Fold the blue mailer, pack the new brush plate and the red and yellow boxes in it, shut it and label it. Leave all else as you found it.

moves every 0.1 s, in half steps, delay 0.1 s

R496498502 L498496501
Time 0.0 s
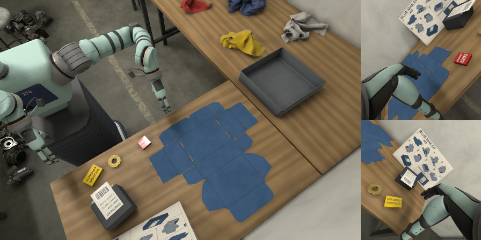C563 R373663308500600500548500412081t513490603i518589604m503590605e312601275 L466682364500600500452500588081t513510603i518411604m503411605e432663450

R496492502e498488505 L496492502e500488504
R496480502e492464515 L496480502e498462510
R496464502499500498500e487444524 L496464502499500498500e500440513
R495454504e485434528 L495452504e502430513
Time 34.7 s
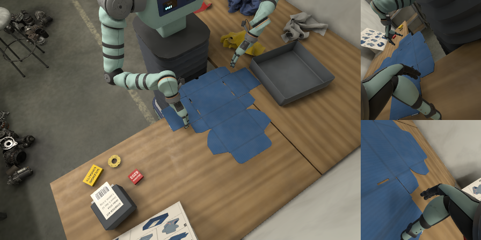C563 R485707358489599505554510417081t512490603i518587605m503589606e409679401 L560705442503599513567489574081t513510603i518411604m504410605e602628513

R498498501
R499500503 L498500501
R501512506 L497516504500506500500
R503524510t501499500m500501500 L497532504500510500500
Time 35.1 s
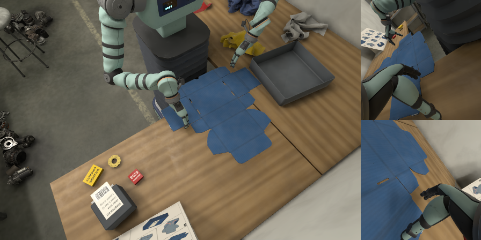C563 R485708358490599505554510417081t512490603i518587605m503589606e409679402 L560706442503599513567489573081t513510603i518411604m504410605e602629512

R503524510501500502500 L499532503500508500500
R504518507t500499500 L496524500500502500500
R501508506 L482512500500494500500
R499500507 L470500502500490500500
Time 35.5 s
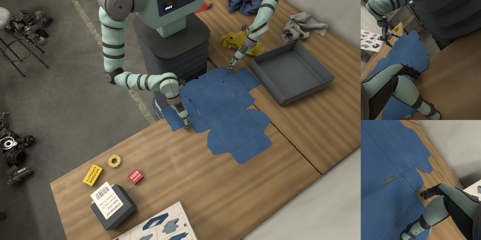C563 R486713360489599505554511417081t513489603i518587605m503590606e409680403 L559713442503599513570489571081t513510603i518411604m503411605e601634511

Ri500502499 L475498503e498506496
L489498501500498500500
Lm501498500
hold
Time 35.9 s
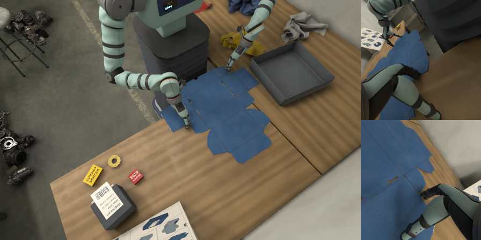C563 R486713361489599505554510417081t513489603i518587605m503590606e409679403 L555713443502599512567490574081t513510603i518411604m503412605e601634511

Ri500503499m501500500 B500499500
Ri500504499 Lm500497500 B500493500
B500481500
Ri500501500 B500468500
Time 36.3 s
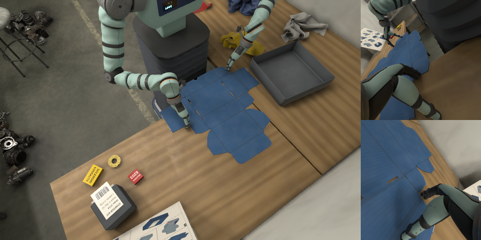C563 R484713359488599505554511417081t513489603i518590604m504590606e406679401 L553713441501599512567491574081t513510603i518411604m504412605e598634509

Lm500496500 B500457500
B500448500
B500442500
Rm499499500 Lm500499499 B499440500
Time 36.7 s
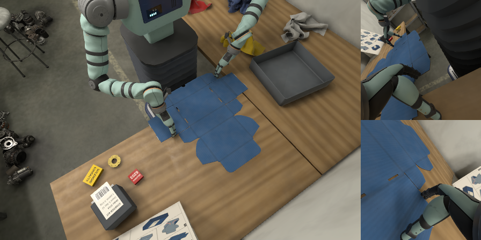C563 R463713346489599505554510417081t513489603i518589604m504590605e386679389 L533713428502599512567489573081t513510603i518411604m504409606e579635497

Lm500501499 B499440500
Lm500501500 B500444500
Lm500501500 B500450500
B500458500
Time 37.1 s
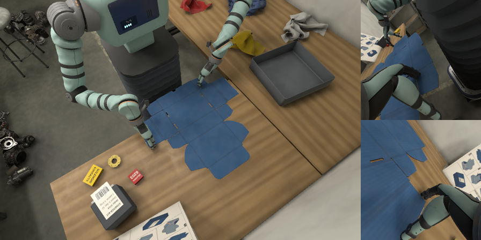C563 R442713333489599505554510417081t513489603i518588605m503589605e366679376 L512712415502599513567489573081t513510603i518411604m504411605e558634484

B500469500
B500483500
hold
L508502507
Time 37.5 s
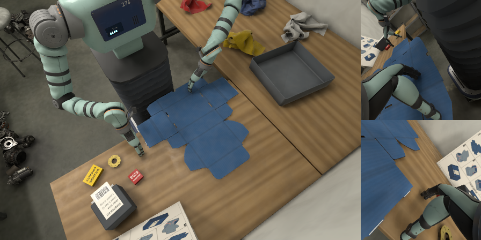C563 R434713328489599505554510417081t513489603i518588605m503590605e358680371 L504712410502599513567489573081t513510603i518411604m504410605e550634479

hold
Rm501500500 Lm499501501
hold
Lm499502501
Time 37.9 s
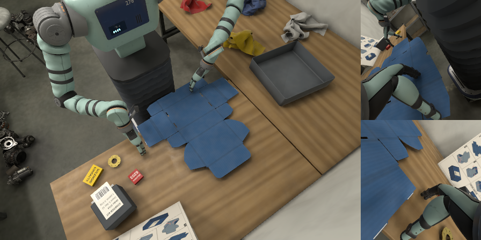C563 R435713329489599505554511417081t513489603i518588605m504589605e358680371 L505713411502599512567490573081t513510603i518411604m504410605e550634479

hold
Rm499500500
hold
Lm500499500
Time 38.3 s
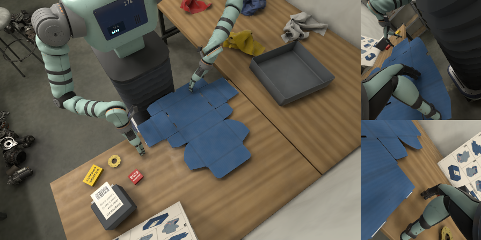C563 R435713329489599505554510417081t513489603i518588605m503589605e358680371 L505713411502599512567490573081t513510603i518411604m503411605e550634479

R498496501 L498490501
R498492501m500501500 L498476501
R498490501 L500464500500498500500
R498488501 L503460501500496500500
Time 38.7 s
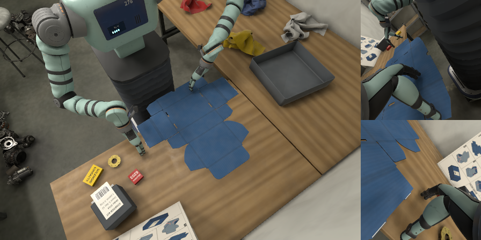C563 R435712329489599505554511417081t513489603i518588605m503590605e359680371 L505708411502599512567490574081t513510603i518411604m503410606e551631480

R498488501 L512466501499488498500i500501501m500501500
R498488501 L525478501499478498500
R498488501 L536486500499470498500t500499501
R499490503 L540488500499466498500m500501500
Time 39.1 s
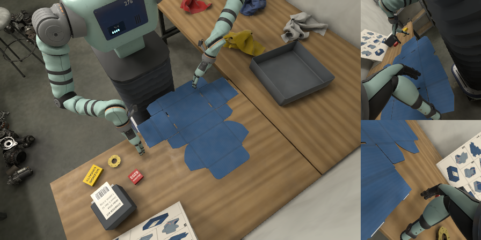C563 R435710329489599505554511417081t513489603i518588605m503590605e359680371 L511703411501599512554489583081t513510603i517411604m503411605e551626484

R501492502 L540490500499464498500i500502501m501500500
R501492502 L539490499498464496500i500501500m500501499
R502490504 L539490499498466496500t500499501i500502501m500500499
R502490504 L538488501499466498500i501500500m500501500
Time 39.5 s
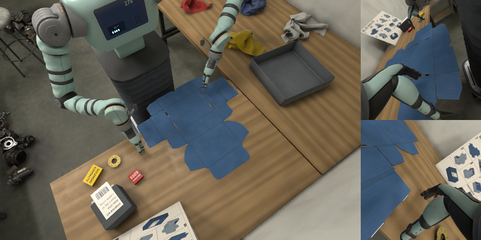C563 R436709329489599505554511417081t513489603i518588605m503590605e360680371 L520702410499599511529489595081t513509604i517415606m503412605e551623488

R504492503 L540488500498466496500i500499500m500502501
R507492505 L539488499498466496500
R508494507 L538490501498466496500m500501500
R508496507 L538490501498464496500t500493502i500504501m500502500
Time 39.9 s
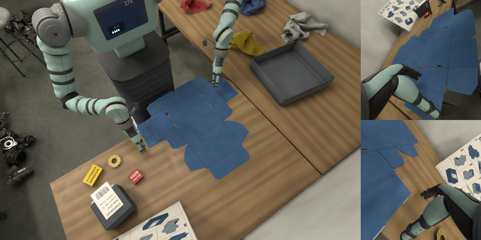C563 R438708330489599505554511417081t513489603i518588605m503590605e362680371 L529700410498599510503490599081t513508604i517414605m503414606e550620492

R511496508 L538488499497464499500t500500501i501500500m500499500
R512496507 L539488499499466498500t500492502i500503501m500503500
R512496507 L540488500498466496500t500501500i500496499m500501500
R513496509 L538488501498466496500t500499500i500497499
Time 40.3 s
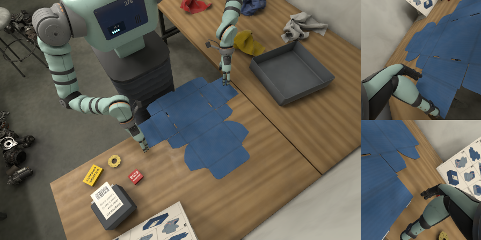C563 R441707332489599505554511417081t513489603i518588605m503590605e365681372 L538698410497600508476491597074t513503605i518417606m503415605e549620494

R515496513 L538488499498466496500t500493501i500503501m500502500
R517496512 L538488499498466496500t500502500i500501500m500501500
R519494511 L538488501498464496500t500498500i500502500m500502500
R520494513 L538488501499464498500t500505499i500496499m500501500
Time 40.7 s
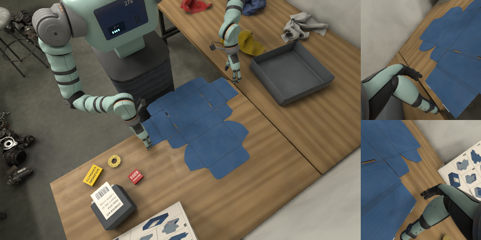C563 R445707334489599505554511417081t513489603i518588605m503590605e369682372 L548696409497600506450493587072t513502605i518418606m503417605e549620494

R520496513 L538488499499466498500t500502500i500498500
R520498513 L538488499500466496500t500495501i500503501m500502500
R517496512500502500500 L538488499500466496500t500500499i500503500m500501500
R513496509 L538488499498466496500t500494501i500503501m500503500
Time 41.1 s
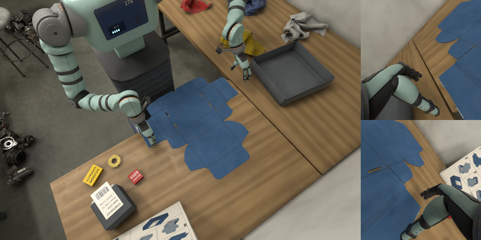C563 R450707337488599505554511416081t513489603i518588605m503590605e374683374 L557694409497600505429494570069t513500606i518419607m504418605e549622493

R513496509 L538488499498466496500t500505499i500496499m500501500
R513496509 L538488499499466498500t500502500i500499500
R513496509 L538488499499466498500t500492501i500505501m500503500
R513498509e512498497 L538488499498466496500t500499499i500500499m500499500
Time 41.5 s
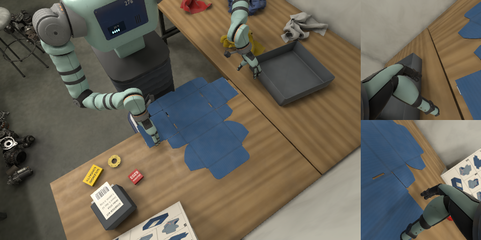C563 R453706338488599505554511416081t513489603i518588605m503590605e377683374 L566692409497600503413496549069t513501606i518418606m504420605e550624490

R512498507 L539488499498466496500i500500499m500500499
R510496506 L538488499501464497500i500500499m500499500
R507496505 L538488499501464497500t500497500i500502500m500503500
R507496505 L538488499498466496500t500500499i500499500m500501501
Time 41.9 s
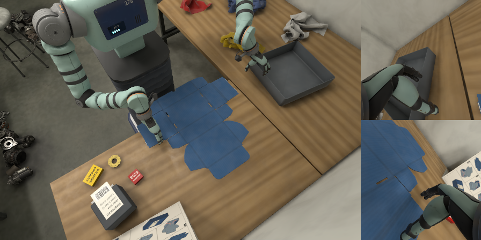C563 R456706340489599505554511416081t513489603i518588605m503590605e380683374 L575690408498600502403497524068t513500605i518420606m504420605e550627486

R507496505 L538488499498466496500t500498500i500500499m500501500
R505498506 L538488499498466496500t500501500i500502500
R504498505 L531490500500472496500t500501500i500502500
L513492500501486497500
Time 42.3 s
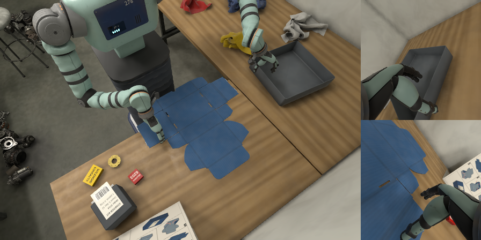C563 R458706341488599505554511416081t513489603i518588605m503590605e382683375 L584689408500600500400500499066t513500605i518421606m504421605e551630481

L500494500
hold
hold
hold
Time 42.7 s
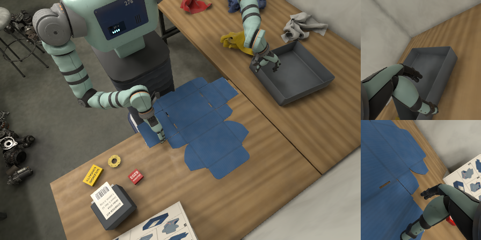C563 R458706341489599505554511416081t513489603i518588605m503590605e382683375 L584688408500600500400500498066t513500604i518421606m504421605e551630481

hold
hold
L497496499
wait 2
L498514501500498500500
L500534500500496500500
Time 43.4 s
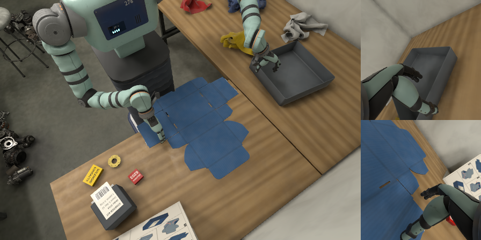C563 R458706341489599505554511416081t513489603i518588605m503590605e382683375 L585690408500600501400500497066t513500604i518421606m504421605e551631480

L501542497500496500500
L501540497499496498500
L498536496499496498500
L496532497
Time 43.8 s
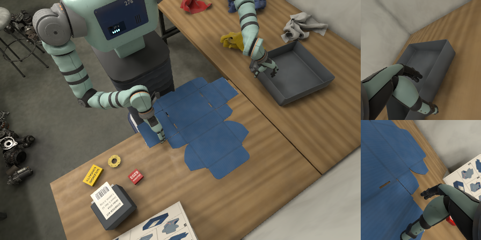C563 R458706341489599505554511416081t513489603i518588605m503590605e382683375 L585700407500600500400500494066t513500604i518421606m504421605e550637478

L490520494500498500500
L483510488
L480502481499498498500
L479498475499496498500
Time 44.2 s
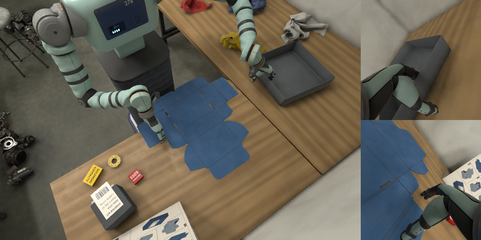C563 R458706341489599505554511416081t513489603i518588605m503590605e382683375 L583703404500600500400500492066t513500604i518421606m504421605e549641475

L476496469500496500500
L472496465500496500500
L471496463500494500500e498514463
L472496465500494500500i501502500
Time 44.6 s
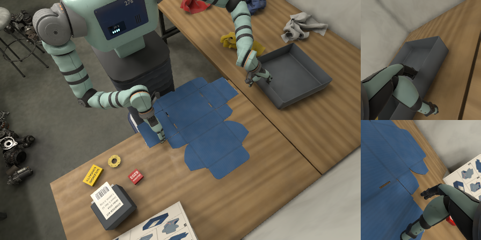C563 R458706341489599505554511416081t513489603i518588605m503590605e382683375 L577704397500600500401500488067t513500604i517420605m504421605e548644468

L475496468
L480496472500498500500
L483496479500496500500
L485496483
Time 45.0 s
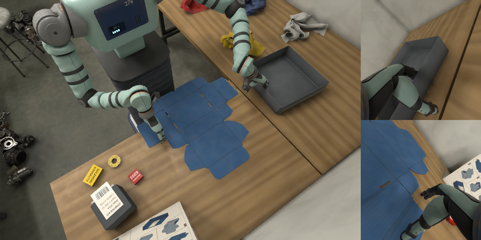C563 R458706341489599505554511416081t513489603i518588605m503590605e382684375 L573703391500600500401500485066t513500604i518421605m504421605e547647461

L485496483
L487496486500498500500i500502500
hold
L495496498
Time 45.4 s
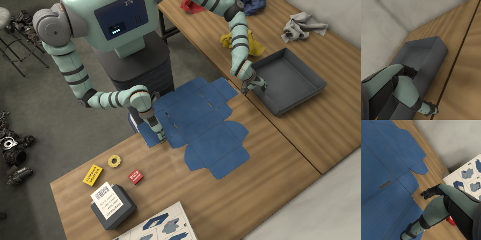C563 R458706341489599505554511416081t513489603i518588605m503590605e382684375 L571704388500600500401500484066t513500604i518422605m504421605e546648459

hold
L498496501
hold
L498494501
L504484505i500499500
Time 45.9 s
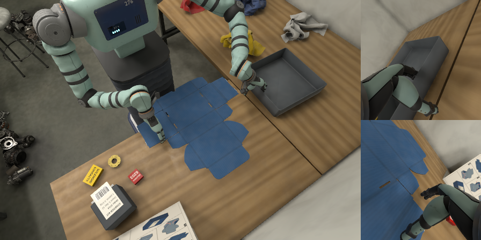C563 R458706341489599505554511416081t513489603i518588605m503590605e382684375 L571703388500600500401500484066t513500604i518422605m504421605e546648458

L510474506
L504464505499504498500
L497456504500508500500
L493454504500512500500
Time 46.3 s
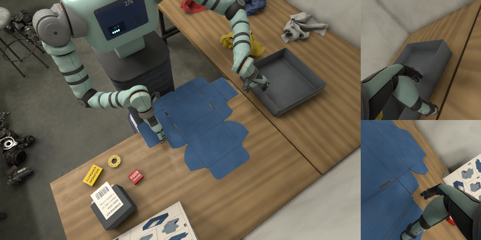C563 R458706341489599505554511416081t513489603i518588605m503590605e382684375 L573698389500600500401500486066t513500604i518422605m504421605e548645461

L487458502502518499500t500501500i500499500m500499500
L480476501503526501500
L478494500504534503500t500502500i500498500m500498500
L476504501504536503500
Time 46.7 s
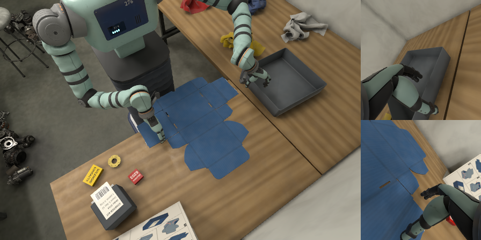C563 R458706341489599505554511416081t513489603i518588605m503590605e382684375 L570691389500600501400500503068t513501604i518421605m504421605e549642465

L476506501504536503500t500502500i500498500m500498500
L473506500504536503500t500501500
L473508500504536503500t500502500i500498500m500498500
L471510501504536503500t500501500
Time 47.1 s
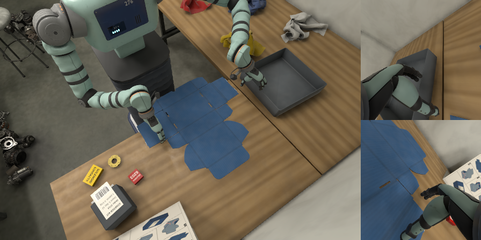C563 R458706341489599505554511416081t513489603i518588605m503590605e382684375 L565694389499600505405497531072t513503604i518419605m504419605e550641469

L470510499504536503500t500502500i500498500m500498500
L471512501504536503500e502490513
L467514501504536503500t500502500i500498500m500498500
L464516500504534503500m500498500
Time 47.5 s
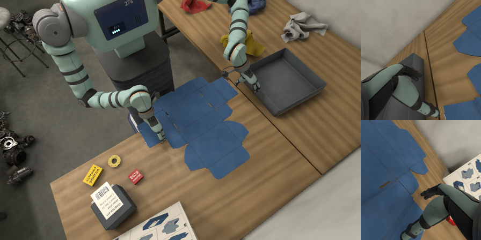C563 R458706341489599505554511416081t513489603i518588605m503590605e382683375 L558697389499600508418494556076t513505604i518416605m504417605e550639472

L461518501504534503500t500502500i500498500m500497500
L453520501504536503500t500502500i500498500m500497500
L449522500504536503500
L449520500501528502500t500503499i500498499m500497500
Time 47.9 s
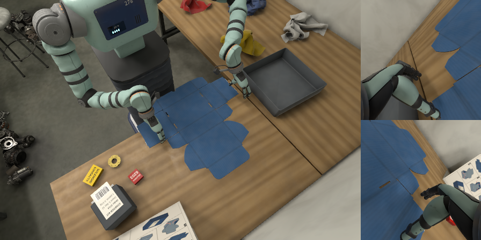C563 R458706341489599505554511416081t513489603i518588605m503590605e382683375 L549702389500599511436491576081t512508604i518413605m503413605e549641474

L455518500501520502500
L471510501
L489500501501504502500
hold
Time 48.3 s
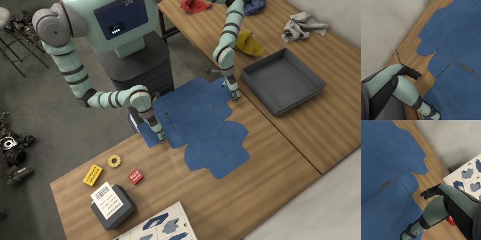C563 R458706341489599505554511416081t513489603i518588605m503590605e382683375 L542706389500599512446490584081t512510603i518415605m503411605e548643474

hold
R498514501 L494514501
R496528502 L491532500
R496528502 L490532498
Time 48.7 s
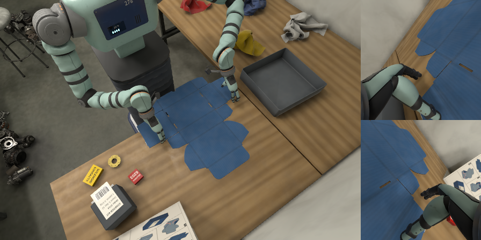C563 R458709341488599505553511416081t513489603i518588605m503590605e380683374 L542708389500599513447489584081t512510603i518415606m503411605e547645474

R496522502 L488522497
R485512501 L477512489
R474502497 L462502481499502498500
R465498488m500499500 L456496479
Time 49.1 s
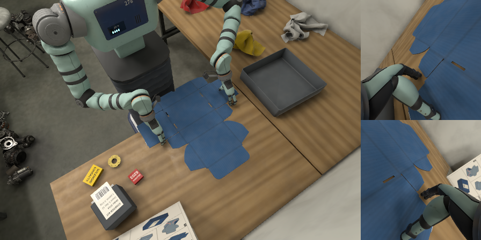C563 R456713341489599505554511416081t513489603i518588605m503590605e377683375 L538713387500599512447490584081t512510603i518415606m503411605e545650471

R462498481e466494485 L458496478i500495498
R462498476500498500500 L459496476
R459498476 L457498476i500495498
R456498475 L455498477i500495498e489516468
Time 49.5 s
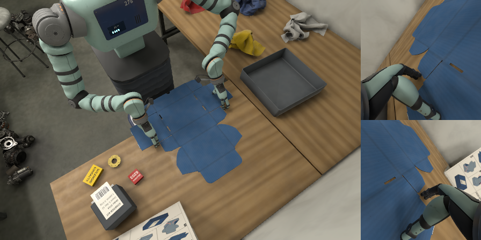C563 R448713337489599505554510417081t513489603i518588605m503590605e369682372 L529713382501599512447490584081t512510603i517414605m503411605e542655465

R458496474 L456496479i500495498e488516466
R461498475 L461496479i501495498
R463498478 L462498481
R467498483500498500500 L467498483
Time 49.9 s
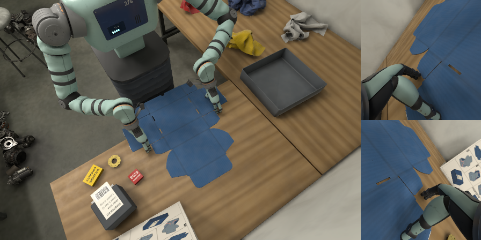C563 R439713331489599505554511417081t513489603i518588605m503589605e361680370 L520713377501599512447490584081t512510603i517412604m503411605e539659458

R474498484 L473498486
R485498492 L483498493
hold
hold
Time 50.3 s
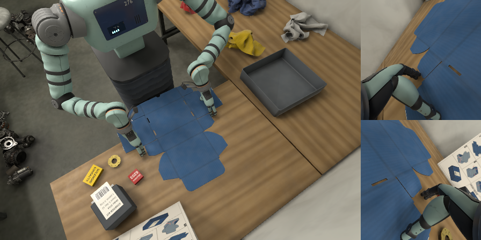C563 R435713328489599505555510417081t513489603i518588605m503590605e357678369 L515713375501599512447490584081t512510603i518411604m503411605e537661456

hold
Rm501500500
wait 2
L501498502
Li501496498
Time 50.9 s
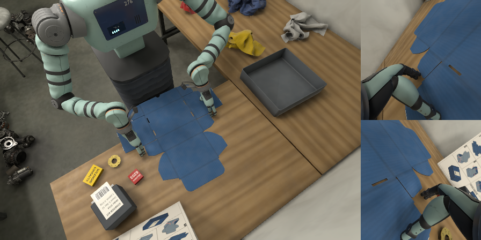C563 R435713328489599505555510417081t513489603i518588605m504590605e357678369 L515713375501599512447490584081t512510603i518411604m503411605e537661456

L499498503
hold
R498494501
R498480501 Li500497498
R499468503
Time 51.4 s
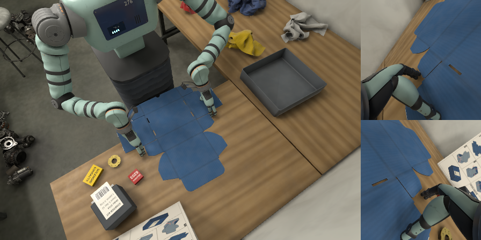C563 R435712328489599505555511417081t513489603i518588605m504590605e358678369 L515713375501599512447490584081t512510603i518411604m503411605e537661456

R492470511500492500500
R485476519502480499500m499500500
R477486527504472498500 Lm500499500
R471496532504468498500
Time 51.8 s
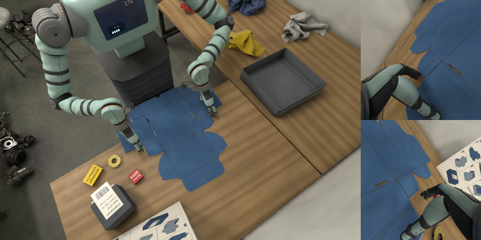C563 R433707331489599505563511423081t513489603i518588605m504590605e352676368 L515713375501599512447490585081t512510603i518411604m504411605e537661456

R470498535504466498500 Li500497498
R472498534504466498500 Li500497498
R472500534504466500500 Li500497498
R472500534506466499500 Li500496498
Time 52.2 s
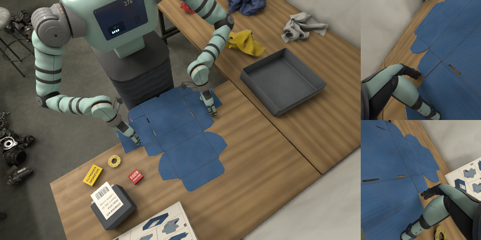C563 R426707338489599504581512443081t513489603i518588605m503590605e341670369 L515713375501599512447490584081t512510603i518411604m503410605e537661456

R470500535505466497500 Li500498499
R470498535504466498500 Li500499500
R470500535504466500500 Li501500500
R472500534506466499500 Li500499500
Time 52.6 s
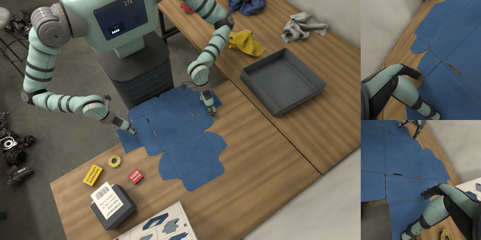C563 R420707346488599504593512467081t513489603i518588605m503590605e331663368 L515713375501599512447490584081t512510603i518411604m503410605e537661456

R472498534505466497500
R472500534505466497500 Lm500501500
R473500536504464498500
R471498536504466500500
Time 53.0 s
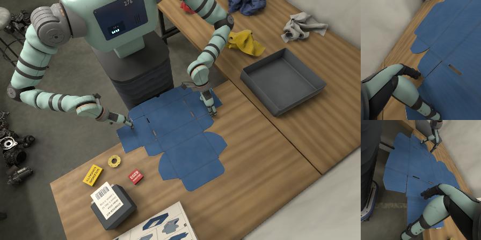C563 R414708353489599504599512493081t513489603i518588605m503590605e325655368 L515713375501599512447490584081t512510603i517411604m503410605e537661456

R472498534504468500500
R475500530504470498500
R484510521504478498500 L499498512501504502500
R492522511503490501500 L498498519501510502500
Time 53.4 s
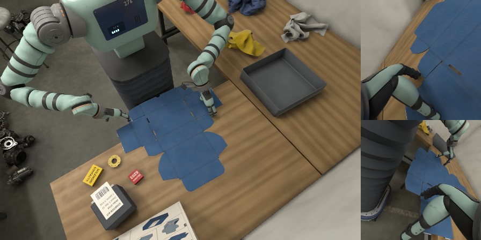C563 R408708360489599504598510517081t513489603i518588605m503590605e321650367 L515713375501599512448490585081t512510603i517411604m503410605e537660457

R498526505501494502500 L499498521500510500500
R502522504500494500500 L498498519500506500500
R505512491 L495498513
R510502475500496500500 L490498507500498500500
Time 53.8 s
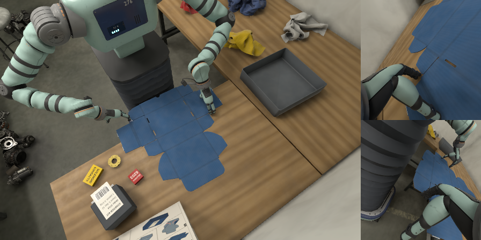C563 R408714360488599504597511523081t513489603i518588605m503590605e323652367 L515713379501599512453490588081t512510603i517411604m503410605e539659460

R509496469500492500500 L488498503500494500500
R503496470500492500500 L492498502500492500500
R502498472500492500500 L495498503500492500500
R501498475500492500500 L495498503i501499500
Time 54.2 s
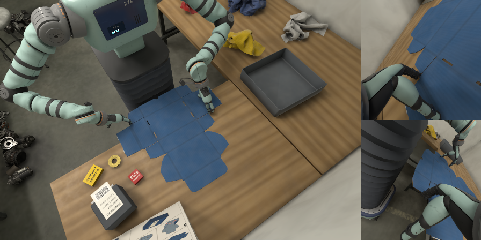C563 R410714353488599504596510528081t513489603i518588605m503589605e326652362 L513713379501599512449490585081t512510603i517411604m503410605e537661459

R502496481500494500500 L496498502500498500500
R501496488 L497498504
R501496493497498499500m501500500
hold
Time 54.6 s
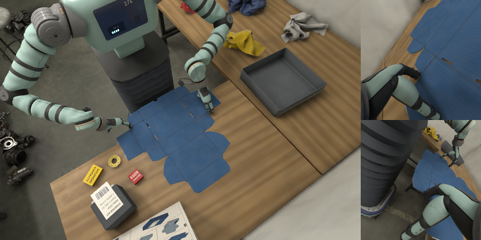C563 R410714349488599504594510531081t513489603i518588605m503589605e327651360 L512713379501599512447490584081t512510603i518410604m503410605e536662459

R499498503500500500500i500502499
R499498503 Li501501500
Rm499500500
hold
